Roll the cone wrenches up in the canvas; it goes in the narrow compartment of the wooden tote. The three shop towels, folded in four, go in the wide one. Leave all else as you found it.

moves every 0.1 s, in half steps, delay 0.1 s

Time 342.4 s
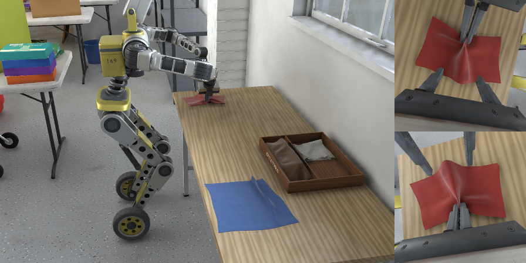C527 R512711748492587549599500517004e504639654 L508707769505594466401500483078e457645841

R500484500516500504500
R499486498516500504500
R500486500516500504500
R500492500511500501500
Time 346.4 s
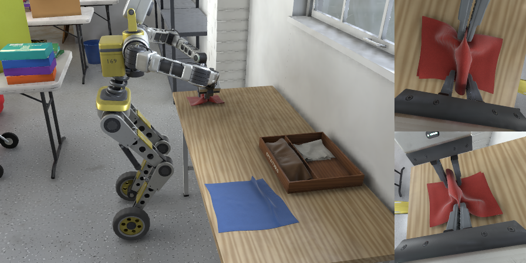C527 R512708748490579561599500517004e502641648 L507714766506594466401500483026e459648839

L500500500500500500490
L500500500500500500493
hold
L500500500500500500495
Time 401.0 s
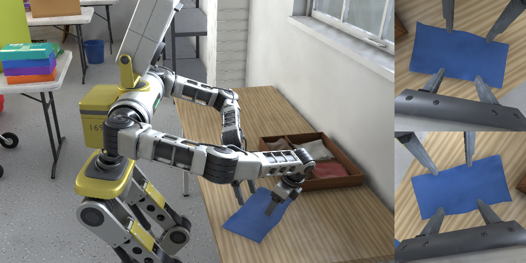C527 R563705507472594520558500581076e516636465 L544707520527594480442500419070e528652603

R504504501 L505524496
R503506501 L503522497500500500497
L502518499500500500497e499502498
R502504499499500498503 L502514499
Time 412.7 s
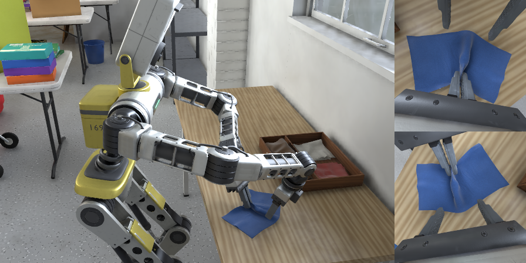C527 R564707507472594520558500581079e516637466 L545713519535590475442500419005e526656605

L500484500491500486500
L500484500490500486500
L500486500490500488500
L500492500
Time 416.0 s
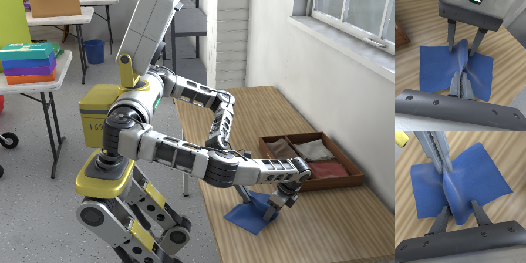C527 R561714510472594520558500581052e516641467 L544707519551578463442500419004e525657611

R500500500500500500490
hold
R500500500500500500503
R500500500500500500493
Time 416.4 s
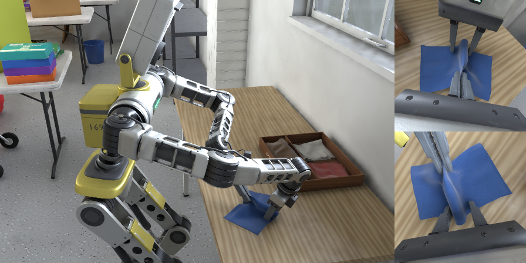C527 R561714510472594520558500581045e516641467 L544707519551578463442500419004e525657611

hold
hold
hold
R500500500500500500490
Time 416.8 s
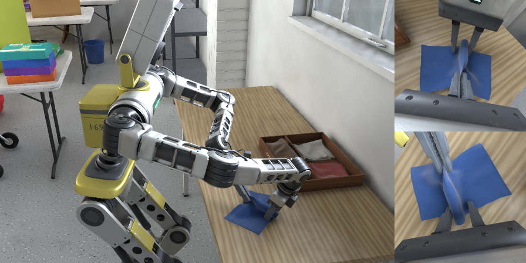C527 R561714510472594520558500581035e516641467 L544707519551578463442500419004e525657611

R500500500500500500490
hold
hold
R500500500500500500491
hold
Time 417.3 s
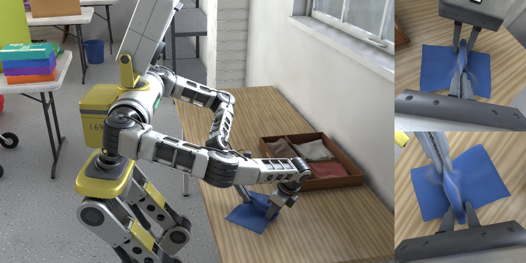C527 R561714510472594520558500581016e516641467 L544707519551578463442500419004e525657611

hold
hold
R500500500500500500492
R500500500500500500492
hold
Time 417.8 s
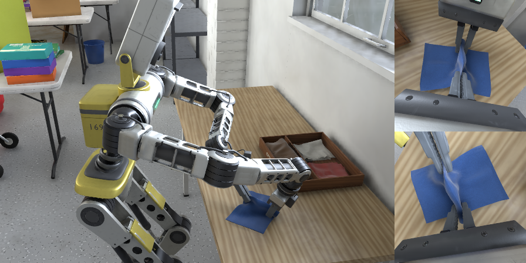C527 R561714510472594520558500581011e516641467 L544707519551578463442500419004e525657611

hold
R500500500500500500494
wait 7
R501490497 L501490502503500503500
R501478497501500502500 L501480502504500507500
R501472497 L500474500507500508500
R501474497501500502500 L500476500507500510500
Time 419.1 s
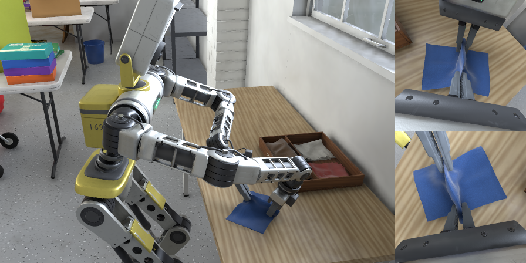C527 R561711510472594520558500581011e516639466 L544705520548580465442500419004e526654610

R501470497 L501472502507500510500
R499466498501502502500 L501468504507502510500
R499462498503506501500 L502464506509506510500
R499458498503508501500 L502462506509508510500
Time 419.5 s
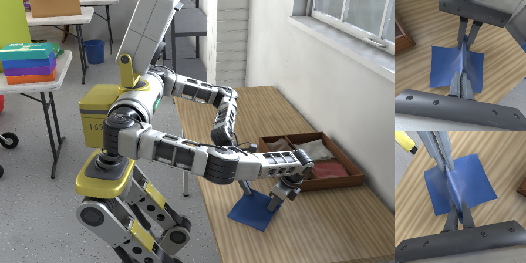C527 R561705509471593521559500581011e515636464 L545698520542585469441500419004e528649609

R499454498501508502500 L502458508509508510500
R498452501501510504500 L503454510509510510500e510458499
R498450501503512503500 L503454510510512512500
R498452501503512501500 L503454510508512512500
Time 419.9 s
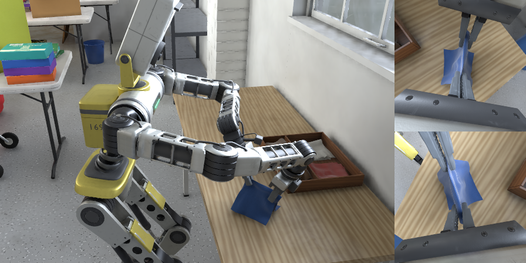C527 R561695509471593524565500576011e514631461 L545689522534590473435501424004e530641609

R499454504501514502500 L506458513507514510500
R497458509501516502500 L508462519509516508500
R496464514500520500500 L510466524508520506500
R496468516500524500500e491476486 L511468528506524506500
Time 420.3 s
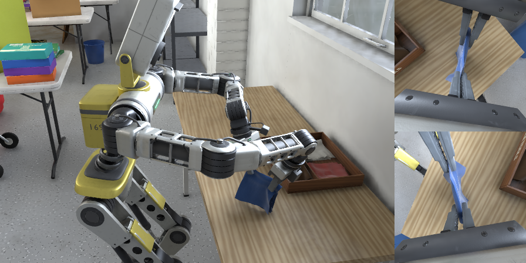C527 R561685510473592528573500569011e513627458 L546680525524594475427501431004e531636611

R496472520500526500500 L510474532506526505500
R495474525500528500500 L513476536505528503500
R495476525500528500500 L513478536505528503500
R495474525500528500500 L513476536503530503500
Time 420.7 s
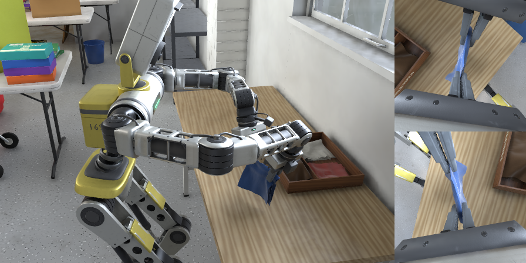C527 R560679515480592533585500553011e512623455 L549674532516595475415501447004e530633617

R496476526500530500500 L514478538503530501500
R496478526500530500500 L512480538503530501500
R494484527500530500500 L511484536503530501500
R490486528502530499500 L511488536503530501500
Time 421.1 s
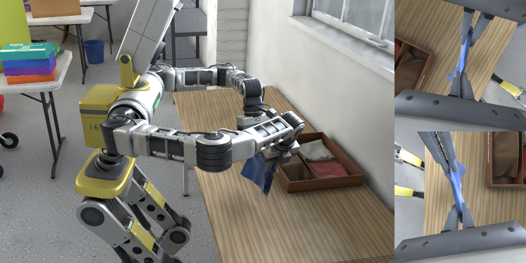C527 R559674521487592536594500533010e510619454 L552670540509596473406500467004e528631624

R489490531500528500500 L509492537503528501500
R489494533501528502500 L507494537502530499500
R487496533500528500500 L507498537502530499500
R485496534500530500500 L509498537500530500500
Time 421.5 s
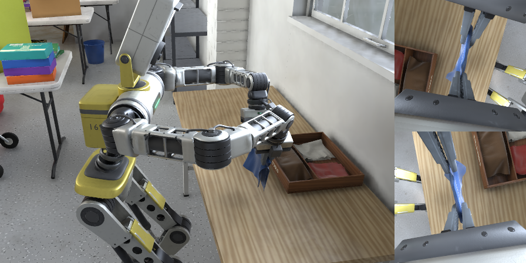C527 R556673527495592538599500512010e510617454 L554668548503596473401500488004e526632629

R485496534502530499500e497476503 L509498535500530500500
R489496531502528499500e500478508 L506498534500528500500
R493498517 L505498522500516500500
R497500505501506502500
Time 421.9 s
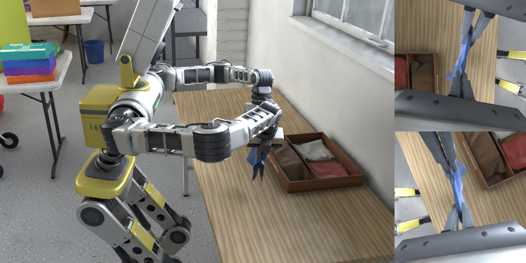C527 R553672534504592539600500491010e510613455 L555667555498596472400500509004e525632633

hold
hold
hold
hold
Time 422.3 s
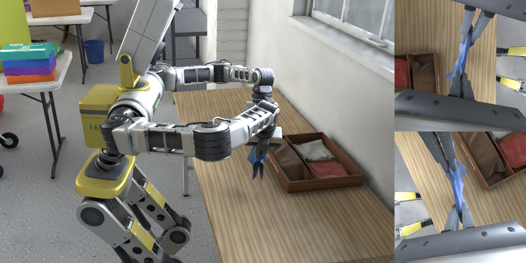C527 R553672535503592539600501490010e510613455 L555667555498596472400500509004e525632633

hold
hold
hold
hold
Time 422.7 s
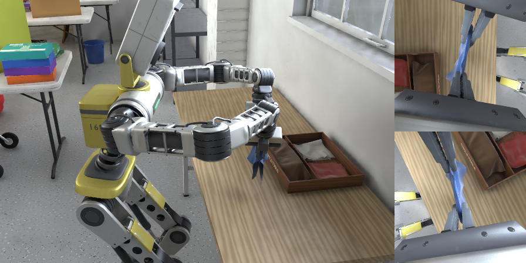C527 R553672534503592539600501490010e510613455 L555667555498596472400500509004e525632633

hold
hold
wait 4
B505500507
B514500522
